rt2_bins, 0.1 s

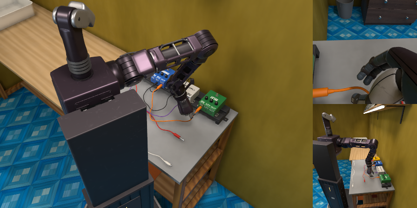R 82 -485 104, 22 -45 -87, -93 19 -33, 21, tips 13 23 104, 20 56 105, 6 56 105, -8 34 52, -18 33 48. Base. Camera -618 123 1136, 59 -34 -73, -50 -87 0

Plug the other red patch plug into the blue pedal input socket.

0 126 139 127 131 136 101 193 128 128 128 128 128 128 128 128 128 128 128 128 128 128 128 128 128 128
